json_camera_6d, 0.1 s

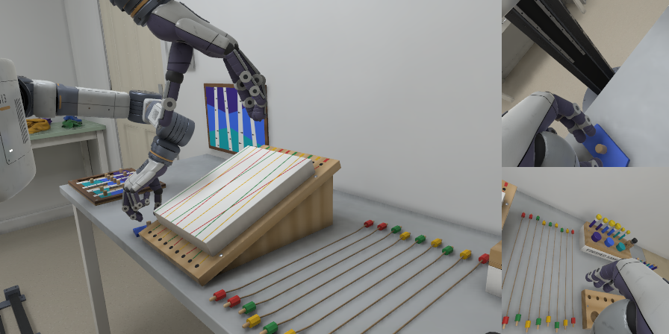R -52 -70 511, 5 96 27, 97 -11 22, 96, tips 15 -12 123, 21 106 124, 4 106 125, -13 107 122, -28 104 102. L -254 112 959, 13 95 30, 94 -22 28, 25, tips 15 -27 125, 24 -67 126, 7 -67 125, -10 -40 66, -21 -39 59. Base. Camera 397, -5 -96 -27
{"right": {"position": [-0.052, -0.070, 0.511], "rotation": [-0.237, -0.247, 0.940, 0.970, -0.112, 0.215], "gripper": 0.096, "thumb": [0.015, -0.012, 0.123], "index": [0.021, 0.106, 0.124], "middle": [0.004, 0.106, 0.125], "ring": [-0.013, 0.107, 0.122], "little": [-0.028, 0.104, 0.102]}, "left": {"position": [-0.254, 0.112, 0.959], "rotation": [-0.324, -0.240, 0.915, 0.937, -0.217, 0.275], "gripper": 0.025, "thumb": [0.015, -0.027, 0.125], "index": [0.024, -0.067, 0.126], "middle": [0.007, -0.067, 0.125], "ring": [-0.010, -0.040, 0.066], "little": [-0.021, -0.039, 0.059]}, "base": [0.000, 0.000, 0.000]}

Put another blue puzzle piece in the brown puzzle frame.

{"right": {"position": [-0.052, -0.070, 0.511], "rotation": [-0.237, -0.247, 0.940, 0.970, -0.112, 0.215], "gripper": 0.096, "thumb": [0.015, -0.012, 0.123], "index": [0.021, 0.106, 0.124], "middle": [0.004, 0.106, 0.125], "ring": [-0.013, 0.107, 0.122], "little": [-0.028, 0.104, 0.102]}, "left": {"position": [-0.253, 0.128, 0.964], "rotation": [-0.325, -0.240, 0.915, 0.936, -0.217, 0.276], "gripper": 0.014, "thumb": [0.015, -0.033, 0.125], "index": [0.024, -0.061, 0.126], "middle": [0.007, -0.062, 0.125], "ring": [-0.010, -0.040, 0.065], "little": [-0.021, -0.039, 0.059]}, "base": [0.000, 0.000, 0.000]}
